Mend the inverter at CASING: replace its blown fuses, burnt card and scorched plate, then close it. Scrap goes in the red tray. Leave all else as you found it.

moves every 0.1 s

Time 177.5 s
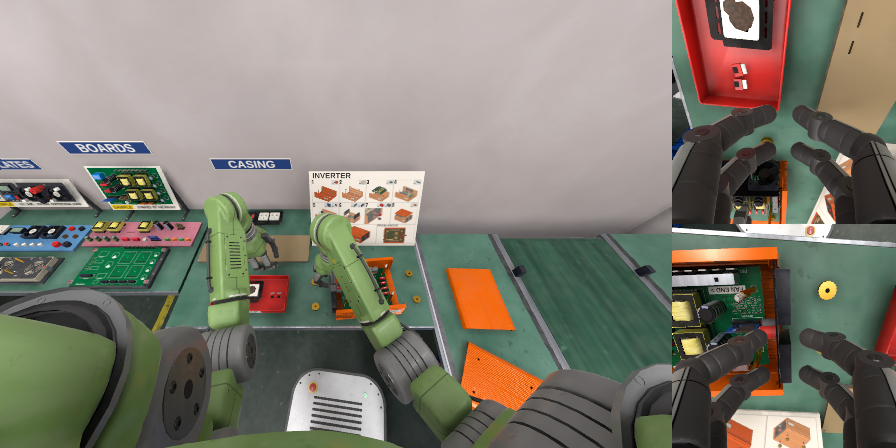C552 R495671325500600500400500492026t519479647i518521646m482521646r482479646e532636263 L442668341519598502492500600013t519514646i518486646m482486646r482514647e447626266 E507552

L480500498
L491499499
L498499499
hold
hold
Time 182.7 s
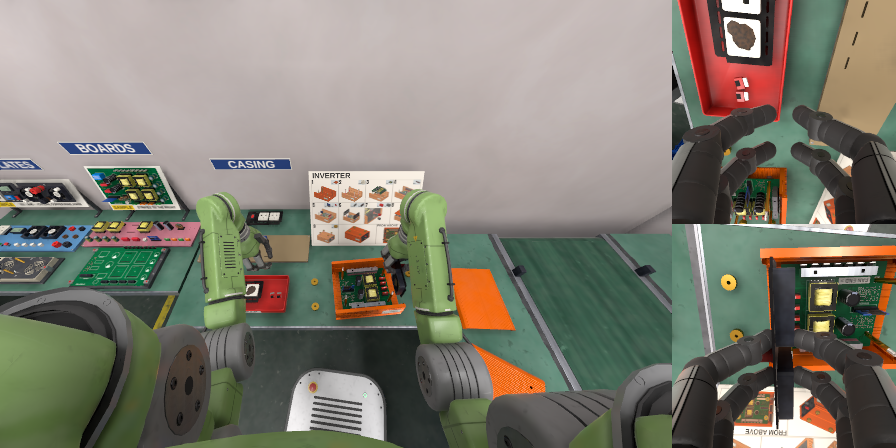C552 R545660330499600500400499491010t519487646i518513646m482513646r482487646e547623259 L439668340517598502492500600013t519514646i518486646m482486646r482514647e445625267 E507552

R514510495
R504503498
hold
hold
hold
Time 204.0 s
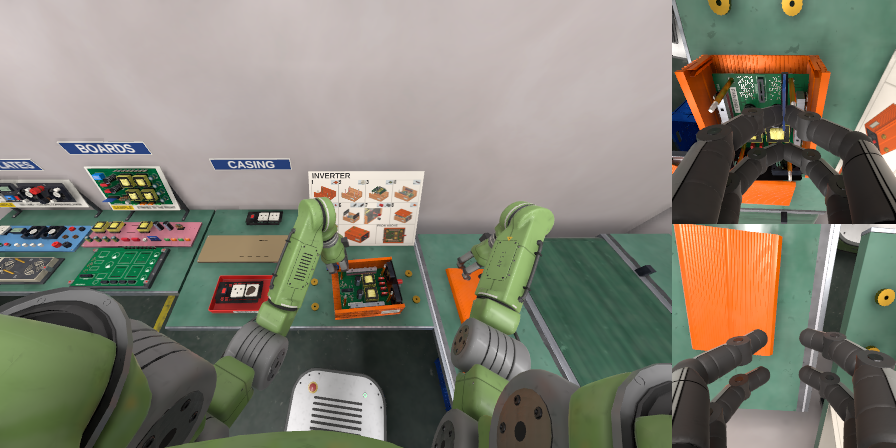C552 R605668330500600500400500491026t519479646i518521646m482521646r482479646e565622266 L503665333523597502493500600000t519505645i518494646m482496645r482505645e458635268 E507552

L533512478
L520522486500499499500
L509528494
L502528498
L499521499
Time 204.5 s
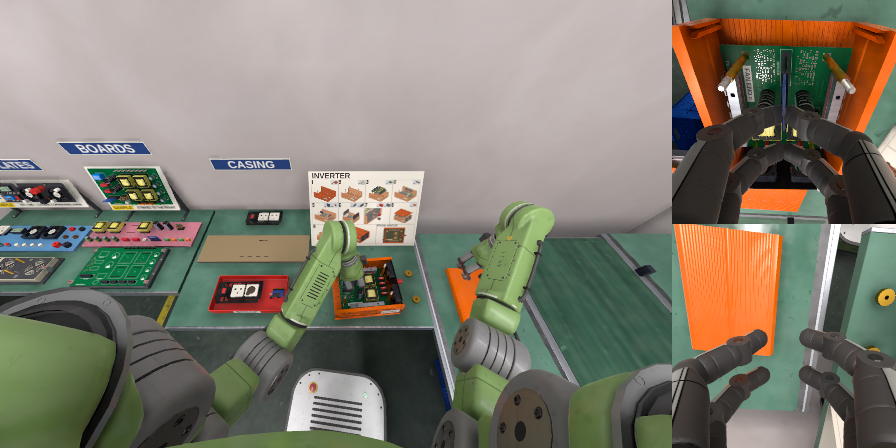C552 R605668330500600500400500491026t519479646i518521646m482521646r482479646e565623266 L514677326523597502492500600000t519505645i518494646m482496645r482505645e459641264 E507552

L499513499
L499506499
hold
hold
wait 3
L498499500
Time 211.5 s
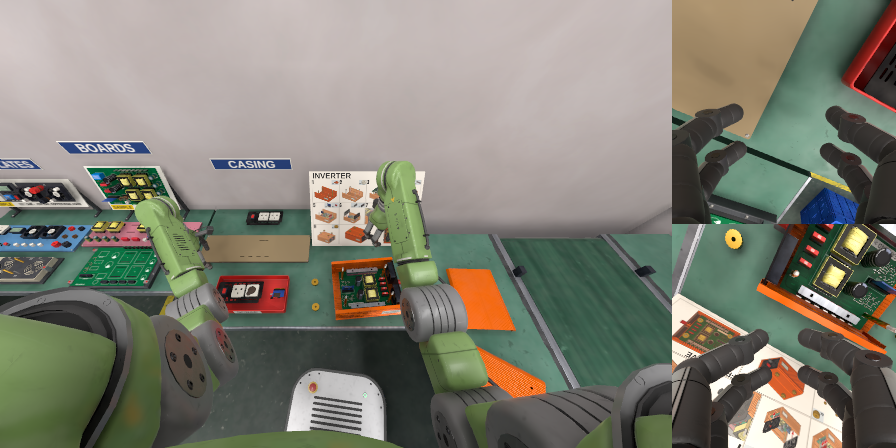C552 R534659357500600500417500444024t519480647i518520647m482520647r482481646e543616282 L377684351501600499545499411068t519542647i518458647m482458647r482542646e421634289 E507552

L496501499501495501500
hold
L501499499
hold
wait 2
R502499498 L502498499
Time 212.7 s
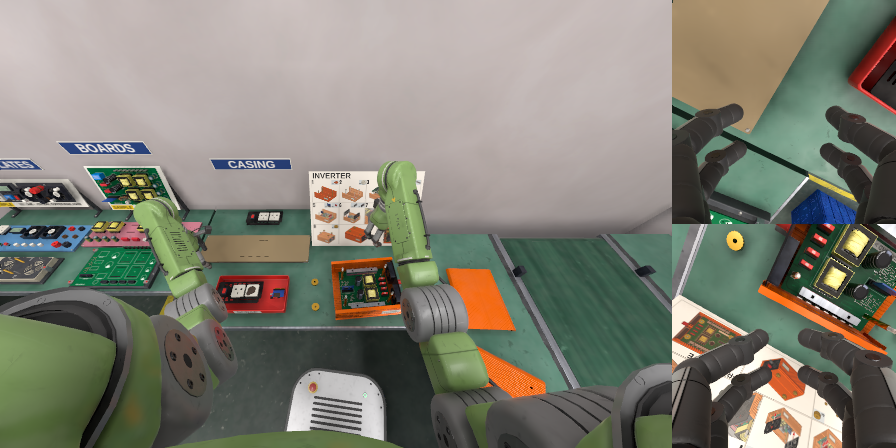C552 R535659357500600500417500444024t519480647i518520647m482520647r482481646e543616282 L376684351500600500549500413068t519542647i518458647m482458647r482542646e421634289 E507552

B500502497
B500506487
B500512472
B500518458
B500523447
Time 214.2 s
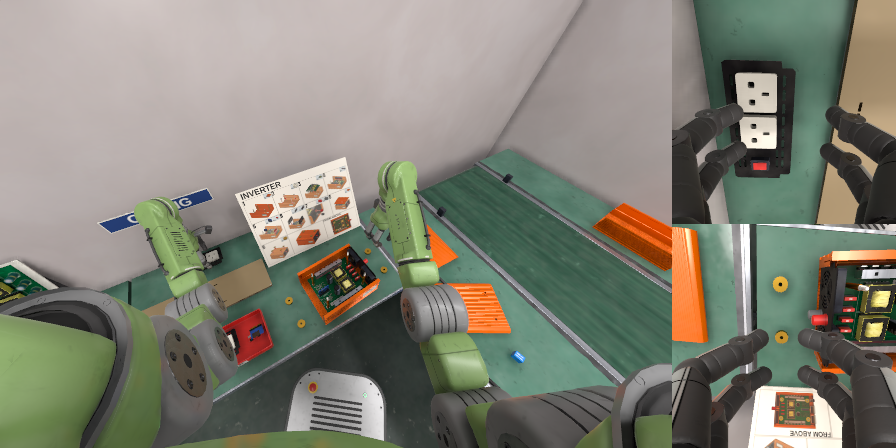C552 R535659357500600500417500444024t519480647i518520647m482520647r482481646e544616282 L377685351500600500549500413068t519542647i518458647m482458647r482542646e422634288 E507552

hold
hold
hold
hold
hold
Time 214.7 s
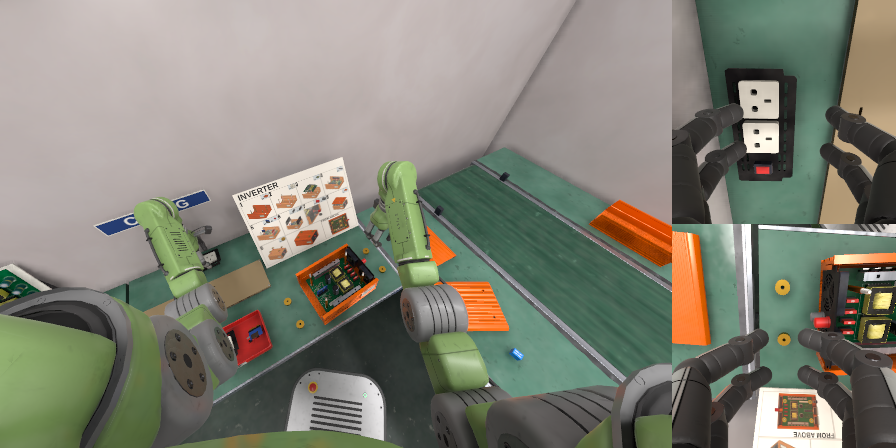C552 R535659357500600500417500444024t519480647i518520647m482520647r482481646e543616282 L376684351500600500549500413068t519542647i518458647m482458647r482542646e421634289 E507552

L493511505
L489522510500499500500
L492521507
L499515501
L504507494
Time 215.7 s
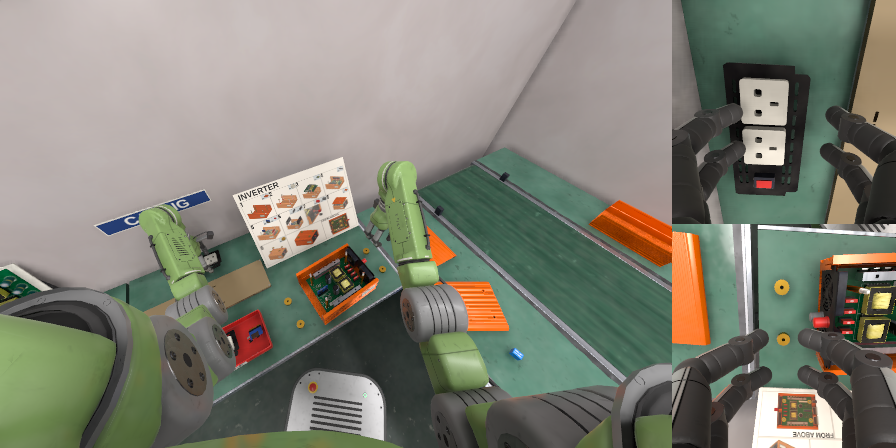C552 R535659357500600500417500444024t519480647i518520647m482520647r482481646e543616282 L375690350500600500550500413069t519542647i518457647m482457647r482542646e421636288 E507552

L500486500
hold
hold
hold
L499507502500502500500
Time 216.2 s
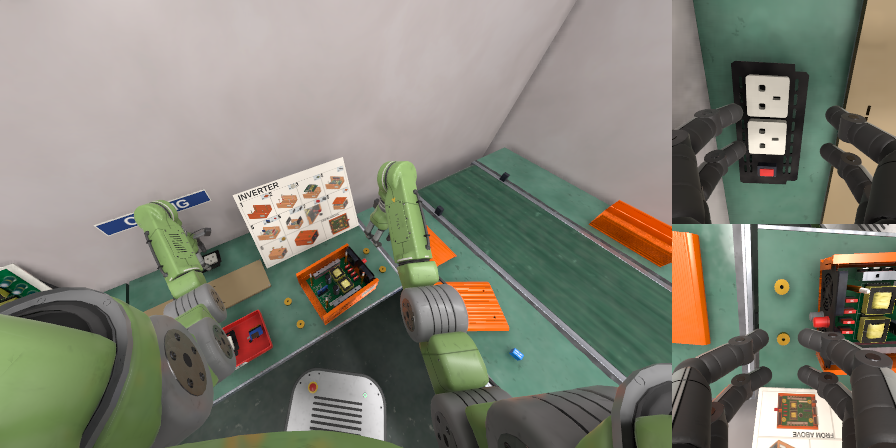C552 R535659357500600500417500444024t519480647i518520647m482520647r482481646e543616282 L375687351500600500550500413069t519542647i518457647m482457647r482542646e420635289 E507552

L498514505500503500500
L498513504
L499509501
L500507500
L501506500t500499500r500499500
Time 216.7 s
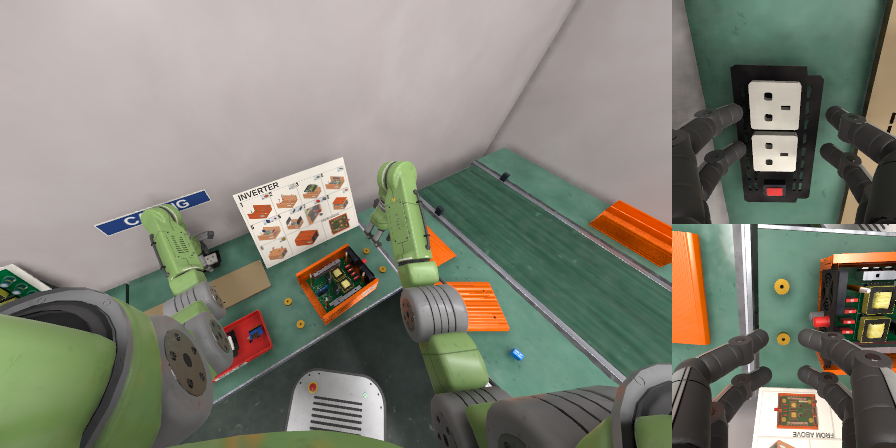C552 R535659357500600500417500444024t519480647i518520647m482520647r482481646e543616282 L374694352500600500548500412069t519542647i518457647m482457647r482542646e419635290 E507552

L500506501t500495500i500507500m500507500r500493500
L499507503t500490499i500515498m500515498r500485498
L498506504t500485497i500523496m500523496r500478496
L498505504t500489498i500517497m500518497r500484497
L498502503t500503501i500495501m500496501r500508502
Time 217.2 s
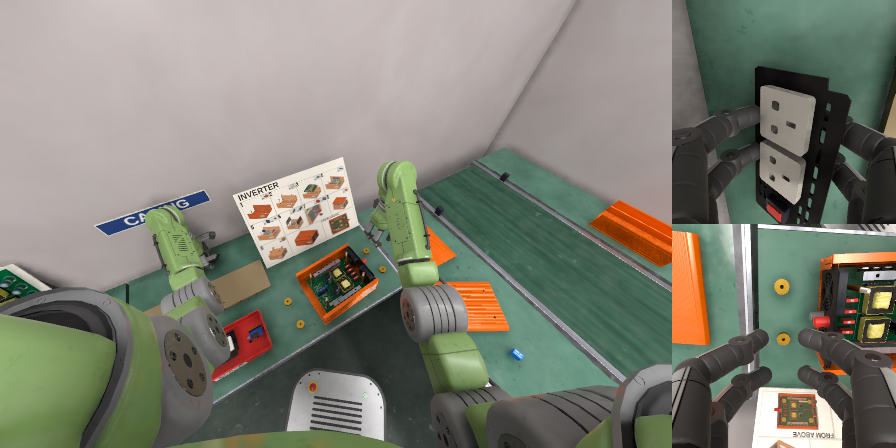C552 R535659357500600500417500444024t519480647i518520647m482520647r482481646e543616282 L372698355501600500548500412037t519528645i518476644m482475644r482524644e418633292 E507552

L499499502t500505503i500491503m500492503r500509503
L499498502t500505502m500491502r500510502
Lt499500500i500501500m500501500r500499500
L500498502t500494498i500510498m500510498r500490498
L499499502t500489497i500517496m500517496r500482496
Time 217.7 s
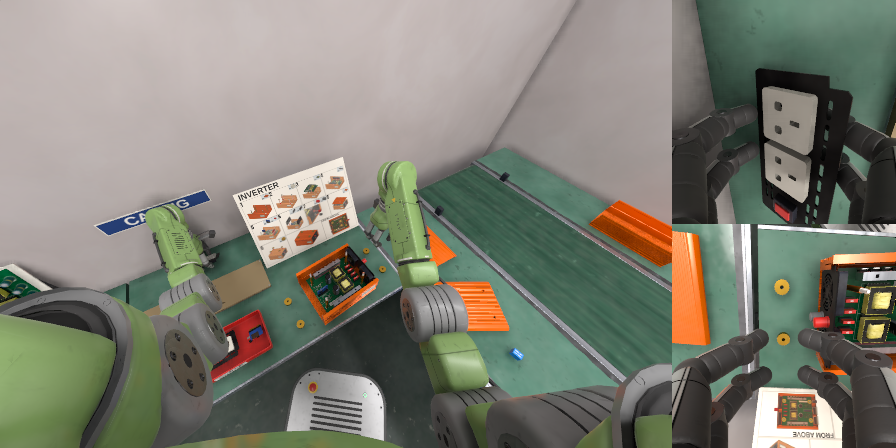C552 R535659357500600500417500444024t519480647i518520647m482520647r482481646e543616282 L372698357500600500548500412042t518531646i518472646m482472646r482528646e417632294 E507552

L499499502t500485496i500521494m500521494r500478494
L499498501t500487497i500518494m500518494r500481494
L499498501t500487497i500516495m500517495r500483495
L499498501t500490498i500512497m500515496r500484495
L500498502r500483494
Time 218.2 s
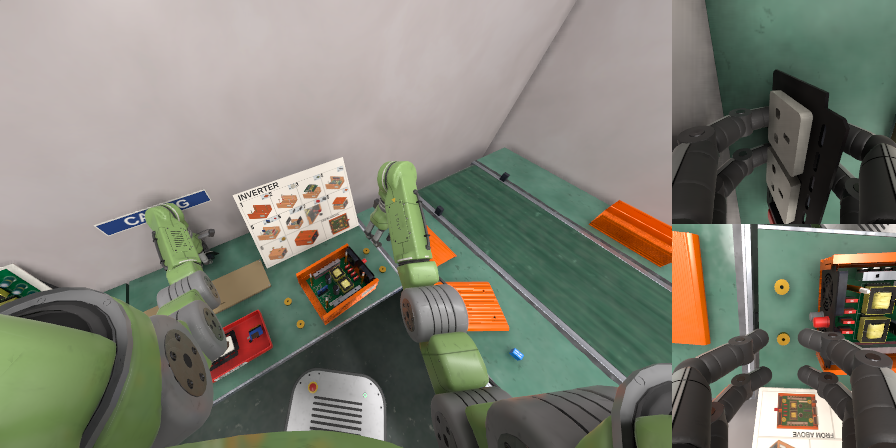C552 R535659357500600500417500444024t519480647i518520647m482520647r482481646e543616282 L371698358500600500548500412015t518518644i518487643m482485644r482516644e416631295 E507552

L499498502i500512496m500514495
L499498503
L498498503
L498498504
L497498505r500482493
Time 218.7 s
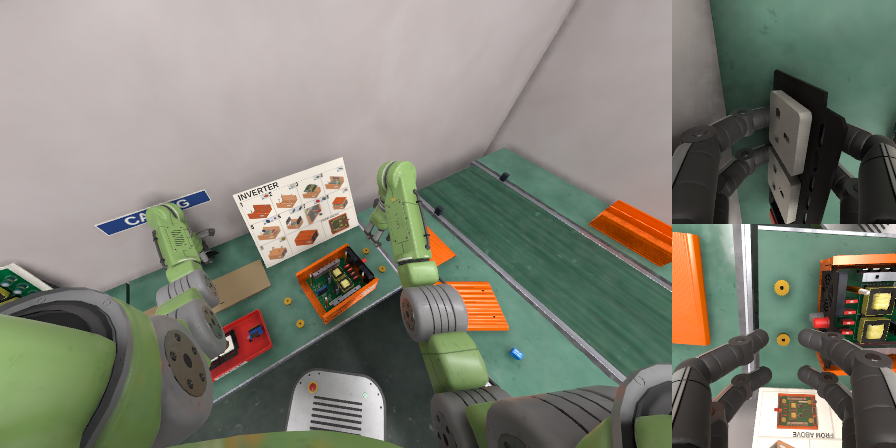C552 R535659357500600500417500444024t519480647i518520647m482520647r482481646e543616283 L370698359500600501548501412015t518518644i518488643m482487644r482517644e415630296 E507552

hold
hold
Lt500492498i500508498m500509497r500488496
L499498501t500493499r500487496
L499493501m500509496
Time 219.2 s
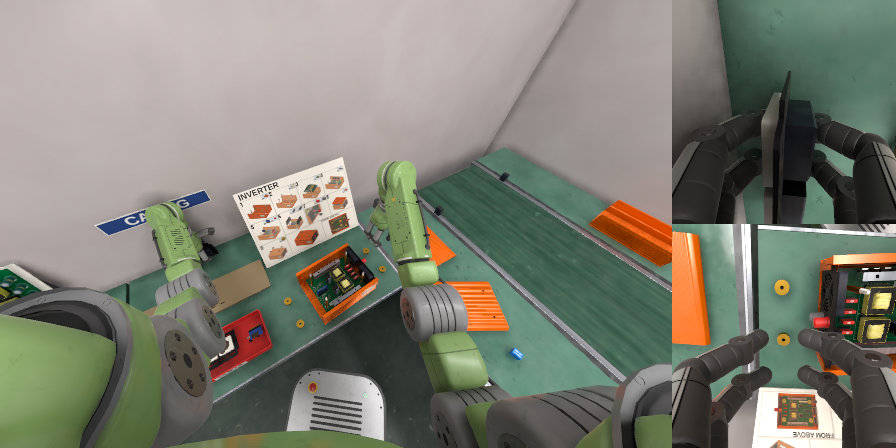C552 R535659357500600500417500444024t519480647i518520647m482520647r482481646e543616283 L370697360500600501548501412000t518510643i518495642m482494643r482508643e415630296 E507552

L500486501i500509496m500510495r500486494
L500477501
L500471501m500510494
L499470502m500512493
L499476501m500510494
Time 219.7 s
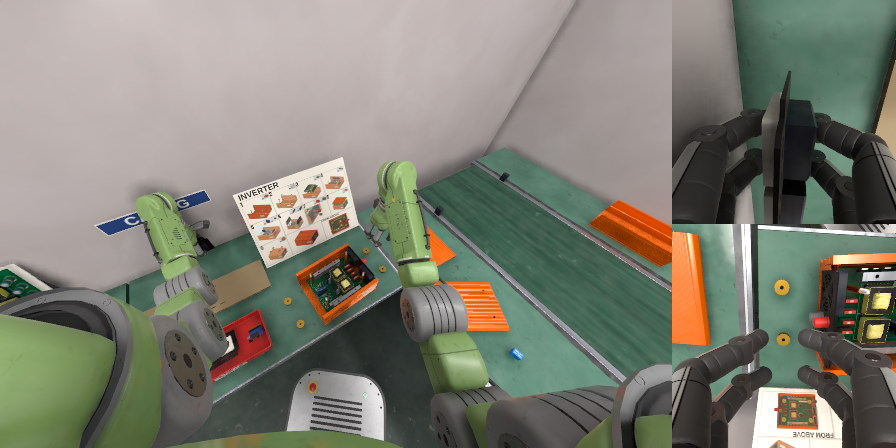C552 R535659357500600500417500444024t519480647i518520647m482520647r482481646e543616283 L370686360500600501548500412000t518510643i518495642m482495643r482508643e415628297 E507552

L499482501
L499487501
hold
L500494501
hold
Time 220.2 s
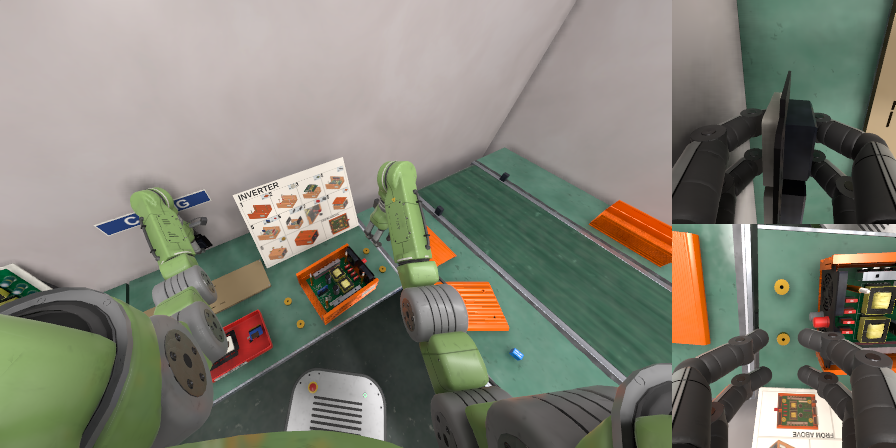C552 R535659357500600500417500444024t519480647i518520647m482520647r482481646e543616283 L370683359501600500548500412000t518510643i518495642m482495643r482508643e415628297 E507552

Lm500511494
L501496501
R500499499 L507495499m500512493
R499499499500499500500 L516493495
R498498497500498501500 L532492489
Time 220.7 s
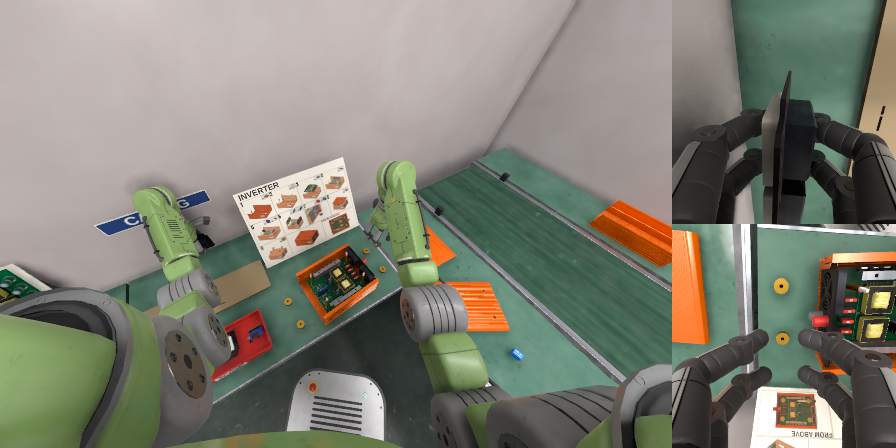C552 R535659356500600500418500443024t519480647i518520647m482520647r482481646e543616282 L375681358500600500548500412000t518510643i518495642m482494643r482507643e418629295 E507552

R497497495501497501500 L546489484
R495496494501496502500 L554487481t500496499
R493496494501495502500 L556486481
R490495494501493502500 L557487482
R487495493501492502500 L556488482t500495498
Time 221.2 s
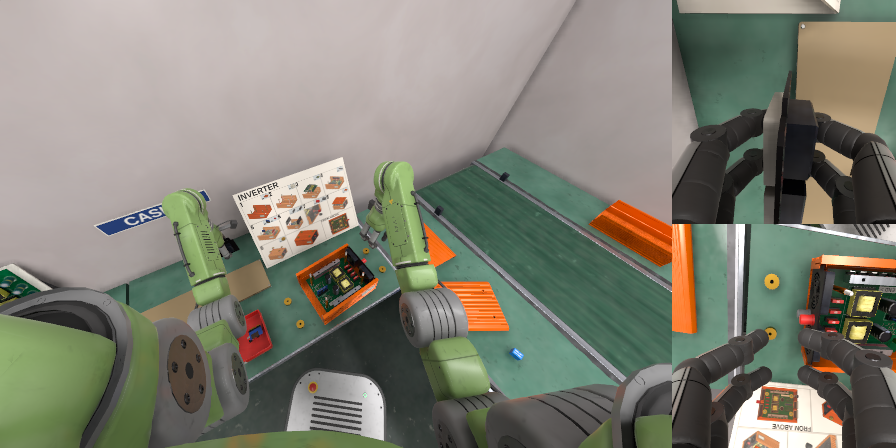C552 R529657354497600501424498435024t519480647i518520647m482520647r482481646e542616280 L403675349500600501548501412000t518511643i518495642m482494642r482507643e433637284 E507552

R486494492501491503500 L556488482
R486493492501491503500 L556488482
R485493491501491503500 L554489483
R484493490501490503500 L551490484499503499500
R484492491502490503500 L540493488499519499500
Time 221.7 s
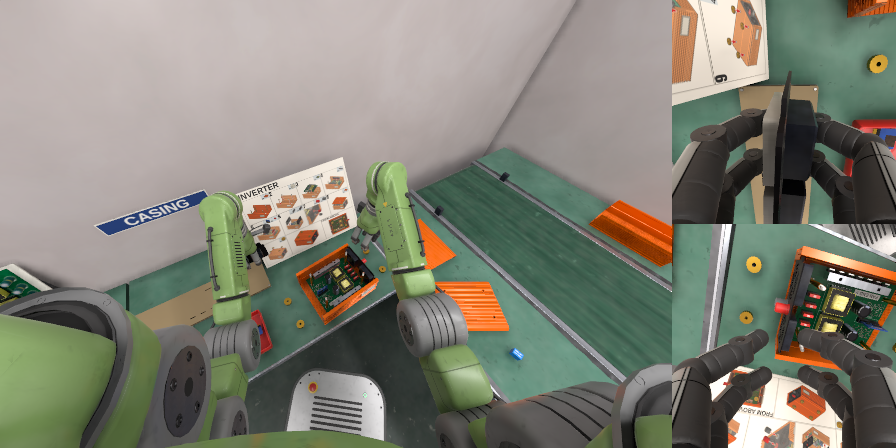C552 R521654350491600502437496423024t519480647i518520647m482520647r482481646e540615277 L431669341500600501543501410000t518511643i518495642m482494642r482507643e445635271 E507552

R484493491502490503500 L529496492499536499500m500513493
R484493492502490503500 L522498495499545499500
R484494492502490503500 L519498496499548499500
R484493492502490503500 L518498497500549499500
R485493491502491503500 L518499497500549499500
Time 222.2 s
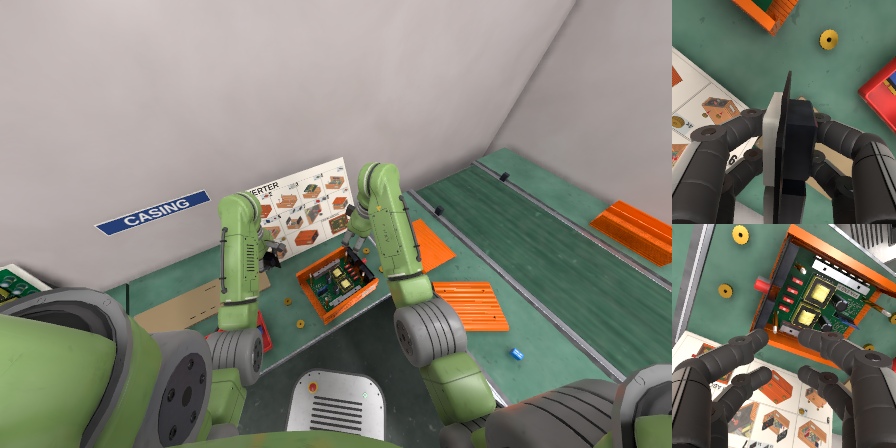C552 R512650346486599504452496412024t519480647i518520647m482520647r482481646e539615274 L442668339501600500459500409000t518511643i518495642m482494642r482507643e448631266 E507552

R485492490502491503500 L517499497500550499500
R484492490502490503500 L517499498500550498500
R484493491503490503500 L517499498500549498500
R484493492503490503500 L516499499501549499500
R485494492502491503500 L516499500501550499500
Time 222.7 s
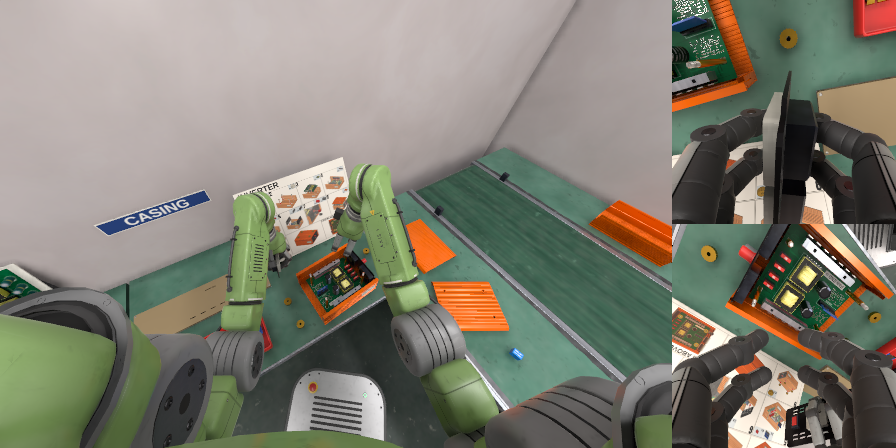C552 R502647342480598505470499405024t519480647i518520647m482520647r482481646e537615271 L451668338502600498402502479000t518511643i518495642m482494642r482507643e450626265 E507552

R486494492502491503500 L516498500501549498500
R486494492503492502500 L516499500501549498500
R488494493503493502500 L516499500501550499500t500496498m500513492
R490495493502494502500 L516499501502549499500
R491495494502494502500 L516499501502549498500e503500504
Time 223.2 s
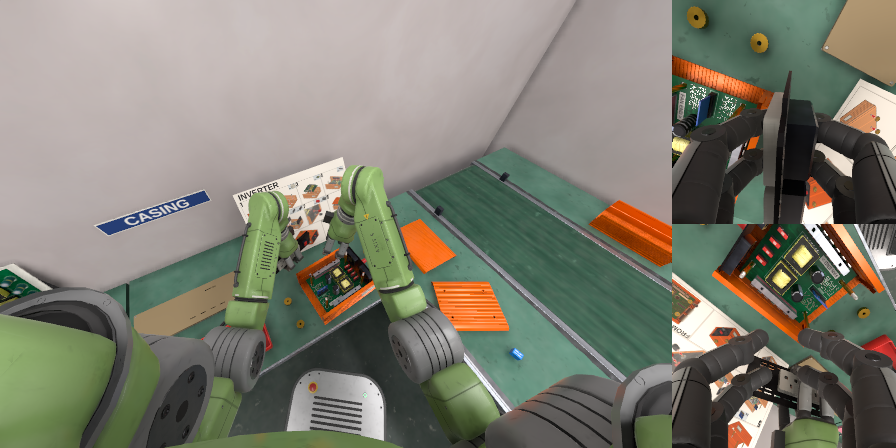C552 R495644339475597507483502401024t519480647i518520647m482520647r482481646e536615269 L460668339503600498425503567000t518511643i518495642m482494642r482507643e451622265 E507552

R492496495502495502500 L516499501501550498500t500496499m500513493e503500506
R493497495501496501500 L516498502501549498500e503498506
R495497496501497501500 L515498502502544498500e503498505
R496498497501497501500 L512500500502537498500e503501504
R498498497 L509499500501527499500e502501503
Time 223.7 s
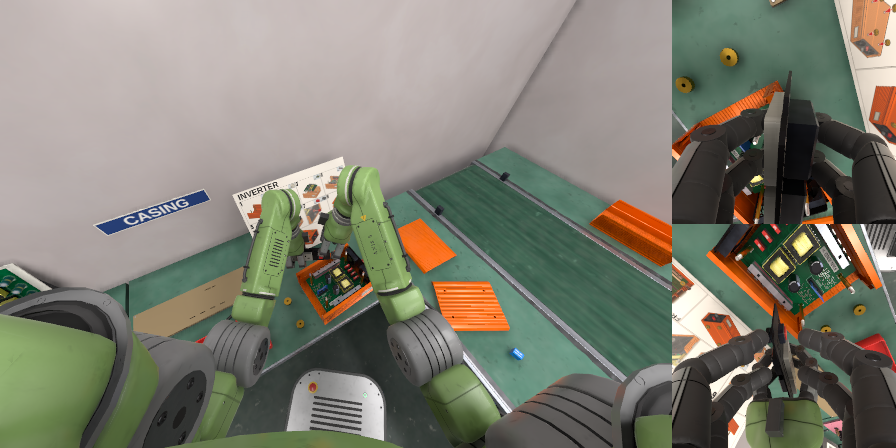C552 R492642337473596507490504401024t519480647i518520647m482520647r482481646e535615268 L467668340504600497497503600000t518511644i518495642m482494642r482507643e453621267 E507552

R499498498 L505498500501516499500
L502499499501507499500
L501499499500502500500
hold
L500499499500500500500
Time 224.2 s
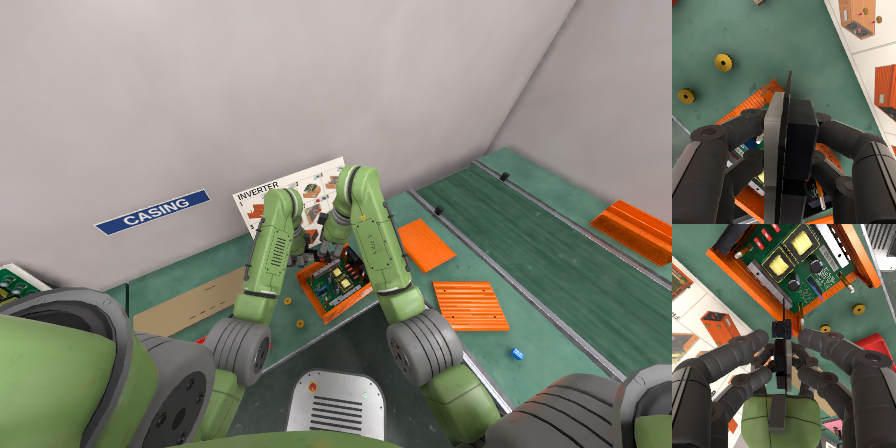C552 R492642337473596507490504401024t519480647i518520647m482520647r482481646e535615268 L468667340504600497507503600000t518511644i518495642m482494642r482507643e453621268 E507552

R499500499
R493505499499500500500 Li500508496
R487511499498501499500
R487513500498501499500
R489513500499501500500
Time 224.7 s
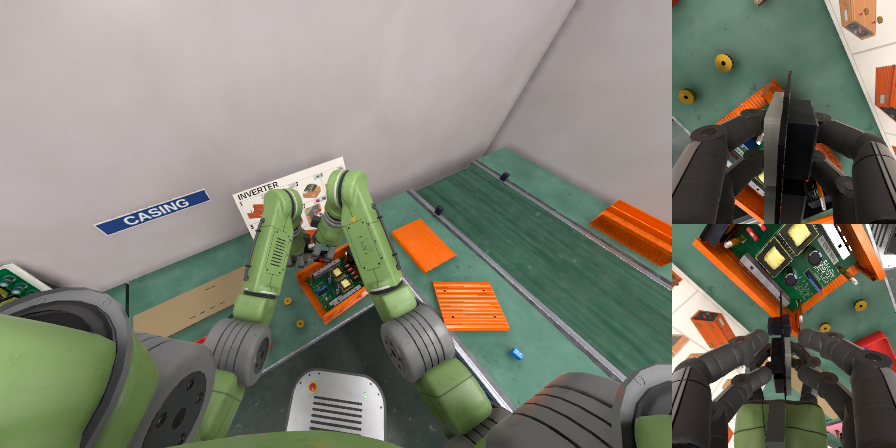C552 R487647338474596504489502401024t519480647i518520647m482520647r482481646e533616270 L468668340504600497507503600000t518511644i518495642m482494642r482507643e453621268 E507552

R493514500
R496512499
R499507499500500500500
hold
hold
Rt500503500i500497500m500497500r500502500
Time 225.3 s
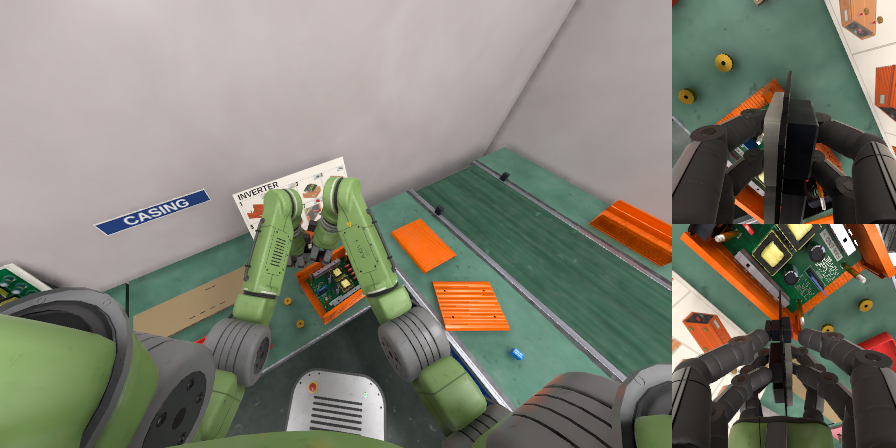C552 R485651338474596504488501401024t519480647i518520647m482520647r482481646e532619270 L468668340504600497507503600000t518511644i518495642m482494642r482507643e453621268 E507552

Rt500505500i500495500m500495500r500504500
Rt500505500i500495500r500504500
Rt500505500i500495500m500495500r500504500
Rt500505500i500495500m500495500r500504500
Rt500505500i500495500m500495500r500504500
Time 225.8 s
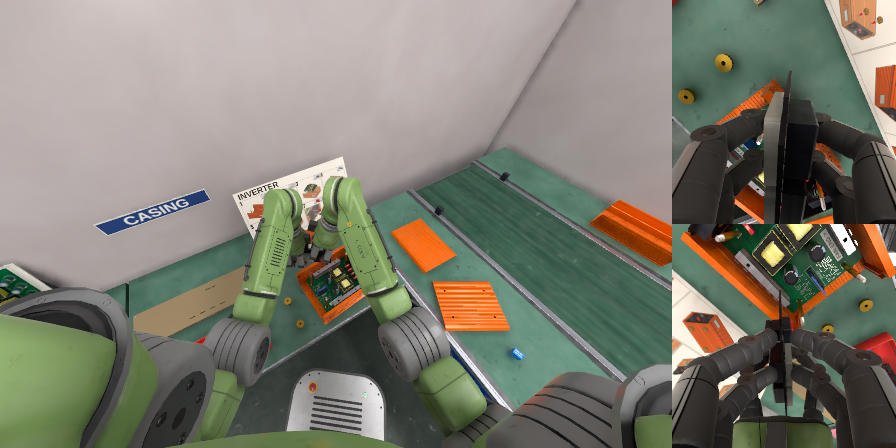C552 R485651338474596504488501401008t519488647i518512647m482513647r482486646e532619270 L468668340504600497507503600000t518511644i518495642m482494642r482507643e453621268 E507552

Rt500505500i500495500m500495500r500505500
Rt500505500i500495500m500495500r500505500
Rt500505500i500495500m500495500r500505500
Rt499500500i500495500m500495500r500505500
Rt500500499i500499499m500500499r500505500
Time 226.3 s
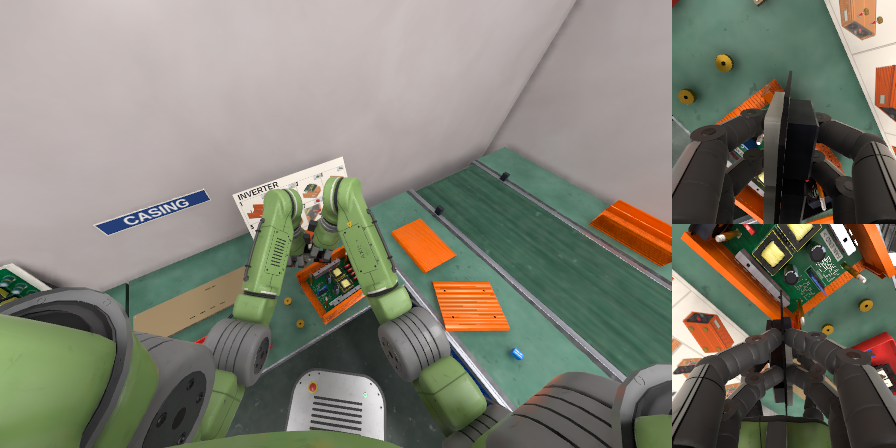C552 R485651338474596504489501401000t518491647i518507647m482508647r482492647e532619270 L468668340504600497507503600000t518511644i518495642m482494642r482507643e453621268 E507552

Rt500514493i500482491m500482491r500516492 L501498499
Rt500526485i500468478m500467478r500531479
Rt500532478i500458466m500457466r500540467
Rt500531479m500458467
Ri500459467r500538469
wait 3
Lm500514492
hold
hold
Lt500498499i500504498m500507496r500493497
Lt500499500i500501500m500501500r500499500
Lt500501500i500499500m500499500r500501500
Lt500502500i500499500m500499500r500502500
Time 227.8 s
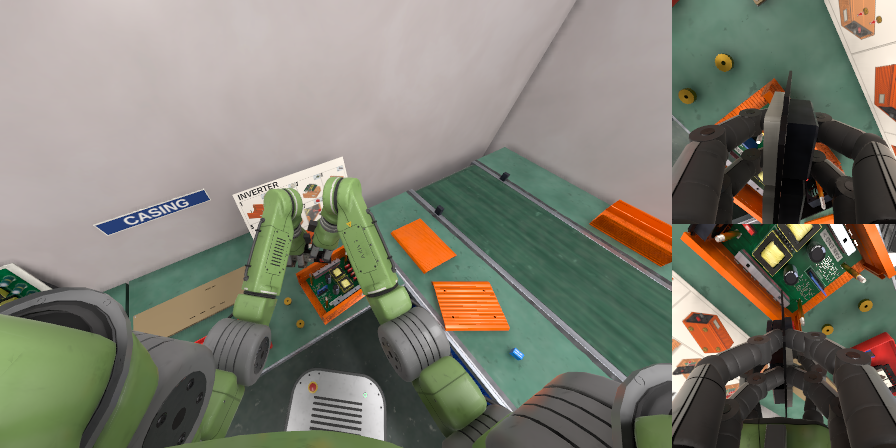C552 R485651338474596504489501401000t519495646i518506646m482506646r482495645e532619270 L468667340504600497507503600002t518512644i518494642m482492643r482508643e453621268 E507552

L500500499t500502500i500498500m500499500r500502500
Lt500503500i500497500m500498500r500503500
Lt500510501i500487502m500488502r500512502
L501499499t500517502i500479504m500480503r500519503
Li500481504m500482503r500518503
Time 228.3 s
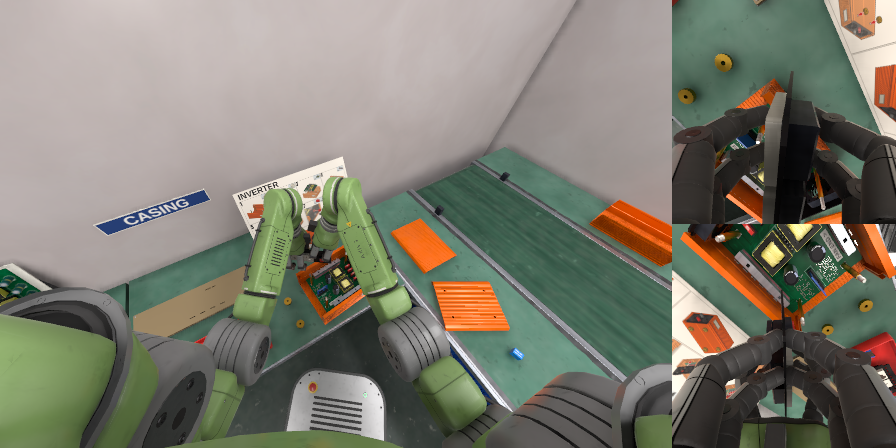C552 R485651338474596504488501401000t519495646i518506646m482506646r482495645e532619270 L468667340504600497507503600032t518526645i518478645m482478645r482523645e453621268 E507552

Li500487502m500488501
Lt500503501i500493501m500494501r500506501
hold
hold
Lm500499500
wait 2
R503499498 L494499499
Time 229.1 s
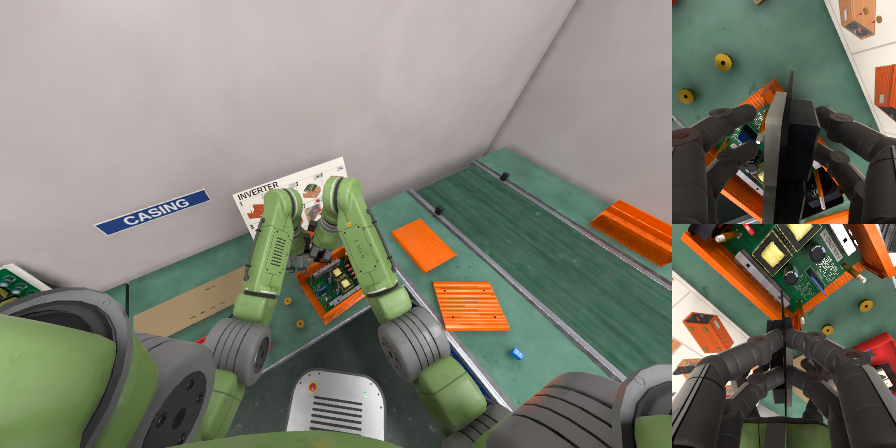C552 R485651338474596504488501401000t519495646i518506646m482506646r482495645e532619270 L468668340504600497507503600047t518532647i518469647m482469647r482531647e453621268 E507552

R506499498 L483500500
R509499498 L475500501
R510499498 L473500502
R510499498 L473499502
R510499498 L473499502
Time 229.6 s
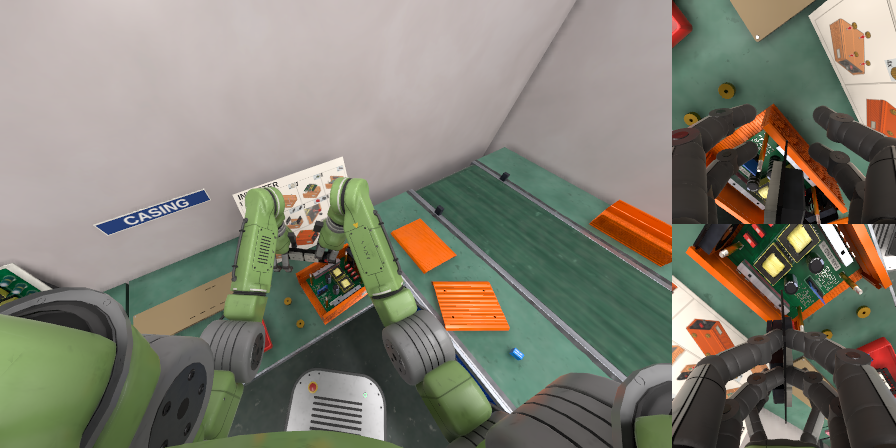C552 R489651338474596504488501401000t519495646i518506646m482506646r482495645e534620269 L456668342504600497507503600047t518532647i518469647m482469647r482531647e451620268 E507552

R510499498 L470498502
R510499497 L465497502
R509499496500501500500 L464497502
R507499494500503500500e504497493 L468497501e492501507
R500499483499513500500t500529480e504504483 L475497500e494502506
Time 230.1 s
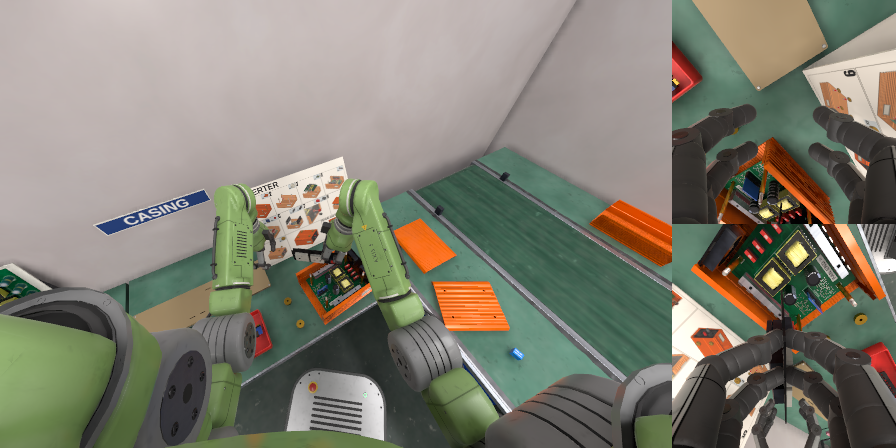C552 R494651336474596505486501401000t519495646i518506646m482506646r482495645e536620266 L438667343504600497507503600047t518532647i518469647m482469647r482531647e447620270 E507552

R489499464498529500500 L484498500
R481499451498540500500 L492498499
R479499447499544501500
R481503454499539502500
R486508466499529502500
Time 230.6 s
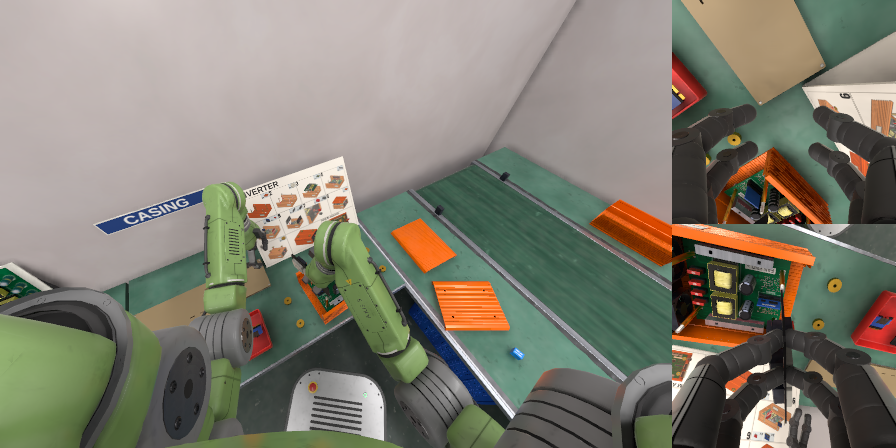C552 R485651314481596519428499431000t519495646i518506646m482506646r482495645e538628250 L433666344504600497507503600047t518532647i518469647m482469647r482531647e445619272 E507552

R492515479499518502500
R497521491
R499518498
R500508499
L500499498
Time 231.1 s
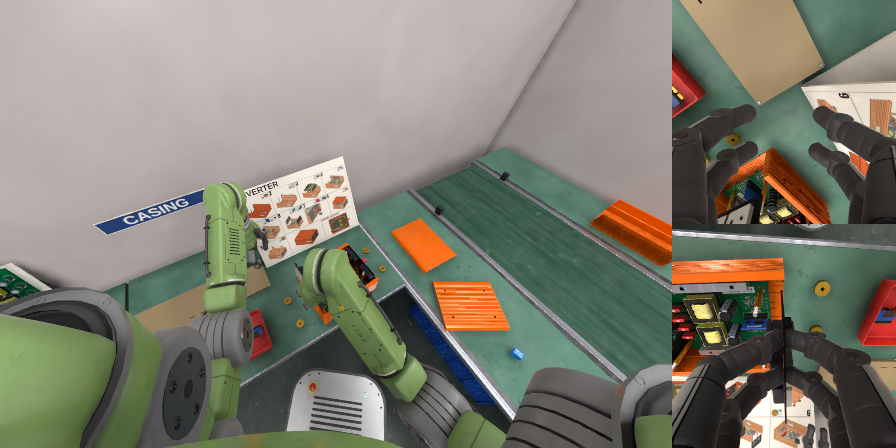C552 R483659309483596521418497443000t519495646i518506646m482506646r482495645e540634245 L433666344504600497507503600047t518532647i518469647m482469647r482531647e445619271 E507552

hold
hold
hold
R501508499
R501517499501500500500
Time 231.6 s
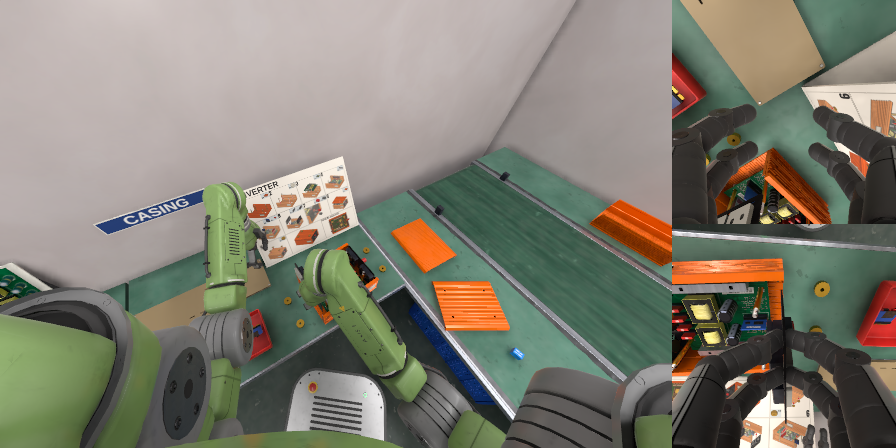C552 R483661309483596520418497443000t519495646i518506646m482506646r482495645e540635245 L433666344504600497507503600047t518532647i518469647m482469647r482531647e445619272 E507552

R501516498
R500512498
R500510499
R500509499
R501505499
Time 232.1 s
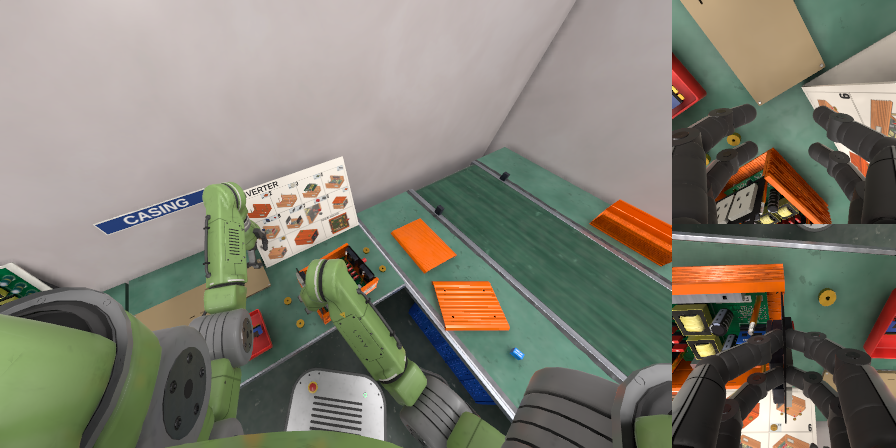C552 R483668309483596521418498443000t519495646i518506646m482506646r482495645e542638244 L433666344504600497507503600047t518532647i518469647m482469647r482531647e445619272 E507552

hold
hold
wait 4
R501499498
hold
hold
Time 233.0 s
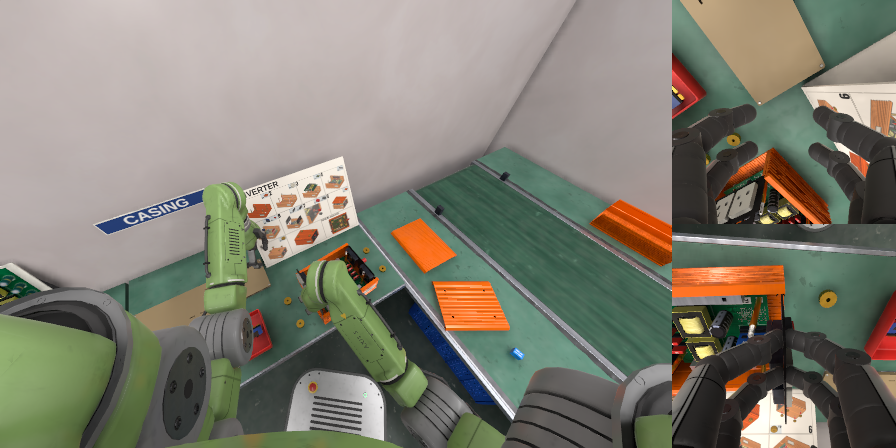C552 R483669309483596521418498443000t519495646i518506646m482506646r482495645e542638243 L433666344504600497507503600047t518532647i518469647m482469647r482531647e445619272 E507552

hold
R501502499
R501506499
R501513499
R501518499t500529481i499458466r499539469
R500519499
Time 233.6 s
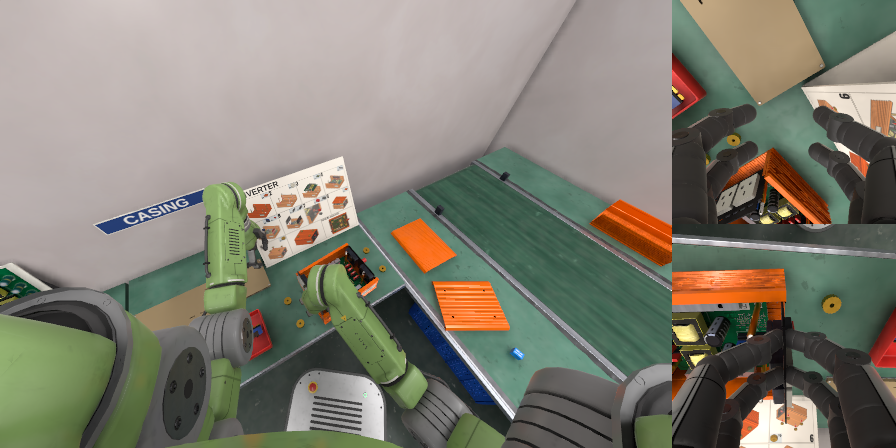C552 R483674309483596521418498443000t519495646i518506646m482506646r482495645e543640242 L433666344504600497507503600047t518532647i518469647m482469647r482531647e445619272 E507552

R501518499
R501515498
R500510498
R500505498
hold
